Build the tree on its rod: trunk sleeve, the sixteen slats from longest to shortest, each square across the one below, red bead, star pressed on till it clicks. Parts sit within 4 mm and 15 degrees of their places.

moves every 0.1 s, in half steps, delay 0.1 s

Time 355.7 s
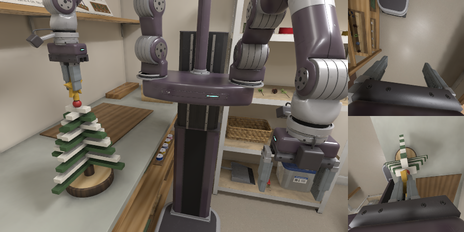C523 R424542400500600500403500524012e461443443 L560574330500600500598500479094e565469382

R502496504502500500538
R502498502
hold
R501500506
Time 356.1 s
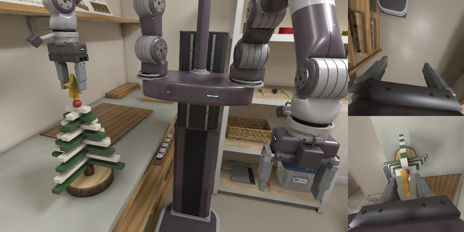C523 R424542400500600501403500524050e461443442 L560573331500600500598500479094e565469382

R506492522
R511484539
R517478559e527478540 Le500504500
R520474573
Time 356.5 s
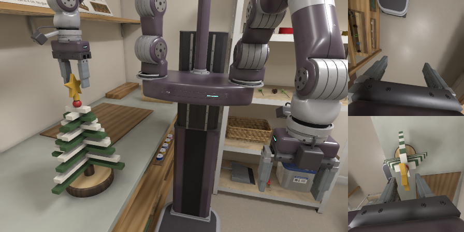C523 R425540405500600501403500524050e463442446 L560574330500600500598500479094e565469382

R527468580
R531464584
R535464581
R534468571
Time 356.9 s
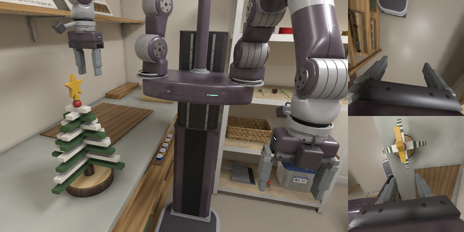C523 R431534421500600500403500524050e473438458 L560574331500600500598500479094e565469382

R527476552
R515486531
hold
hold
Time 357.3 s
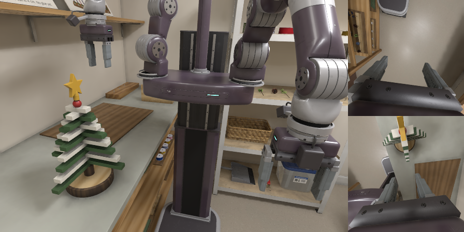C523 R435530431500600500403500524050e483438466 L560574331500600500598500479094e565469382

hold
hold
hold
hold
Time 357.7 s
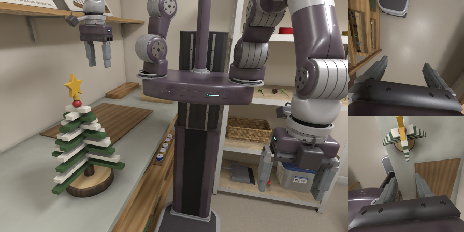C523 R435530430500600501403500524050e483438466 L560574330500600500598500479094e565469382

hold
hold
hold
hold
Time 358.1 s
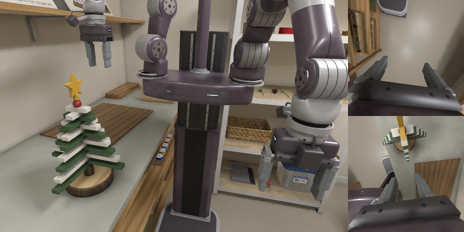C523 R435530430500600501403500524050e483438466 L560574330500600500598500479094e565469382

hold
hold
hold
hold
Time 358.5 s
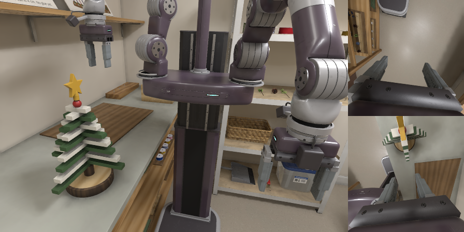C523 R435530430500600501403500524050e483438466 L560574330500600500598500479094e565469382

done
